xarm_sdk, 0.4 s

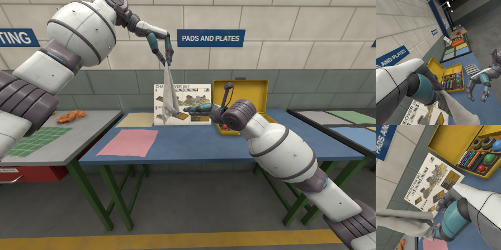R 829 -11 1070, 36 92 -15, 84 -38 -38, 45, tips 21 26 153, 30 91 155, 6 90 154. L 905 99 1276, 4 -27 -96, -40 88 -26, 0, tips 20 -52 153, 34 -61 155, 7 -61 155. Base. Camera 257 0 1301, 88 0 -48, 0 -100 0
right.set_servo_cartesian([828.8, -11.3, 1070.0, -110.8, -65.8, -2.0])
right.set_gripper_position(319)
right.move_thumb(21.5, 25.5, 153.2)
right.move_index(30.0, 90.6, 154.6)
right.move_middle(5.8, 90.5, 154.3)
left.set_servo_cartesian([905.1, 98.9, 1276.0, -164.7, -4.3, -156.4])
left.set_gripper_position(0)
left.move_thumb(19.8, -51.6, 153.2)
left.move_index(34.0, -61.1, 154.6)
left.move_middle(7.1, -61.3, 154.7)
base.move(0.0, 0.0, 0.0)

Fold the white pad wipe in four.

right.set_servo_cartesian([839.7, 20.1, 1059.2, -110.9, -65.8, -1.9])
right.set_gripper_position(257)
right.move_thumb(20.6, 28.3, 153.2)
right.move_index(29.9, 86.8, 154.6)
right.move_middle(5.8, 87.0, 154.3)
left.set_servo_cartesian([905.4, 99.3, 1275.9, -164.7, -4.3, -156.4])
left.move_thumb(24.6, -79.5, 141.7)
left.move_index(28.1, -42.9, 146.7)
left.move_middle(7.1, -52.2, 149.8)
base.move(0.1, 0.0, 0.0)
